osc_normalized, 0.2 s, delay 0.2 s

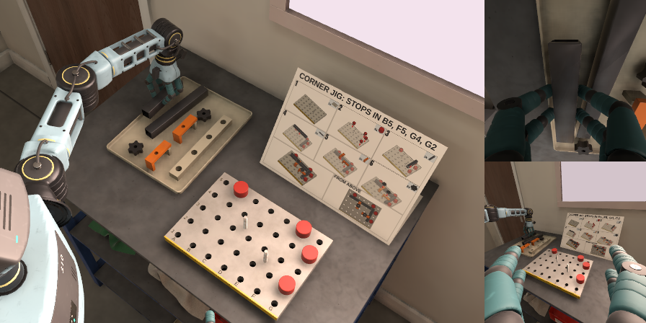R 439 -128 321, 31 94 -15, 95 -32 -2, 112, tips 19 -66 131, 19 66 131, -19 66 131, -19 -66 131. L 323 697 59, -16 -7 -98, 71 -70 -7, 24, tips 18 20 130, 19 -20 131, -19 -20 131, -19 20 130. Base. Camera 382 -401 1192, 10 58 -81, 99 -16 0

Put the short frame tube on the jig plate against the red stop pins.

[0.000, 0.000, 0.000, 0.000, 0.000, 0.000, -1.00, 0.000, 0.000, 0.000, 0.000, 0.000, 0.000, 0.000, 0.000, 0.000, 0.000, 0.000, 0.000, 0.131, -0.314, 0.062, 0.000, 0.000, 0.000, 0.84, 0.000, 0.000, 0.000, 0.000, 0.000, 0.000, 0.000, 0.000, 0.000, 0.000, 0.000, 0.000, 0.000, 0.000, 0.000]
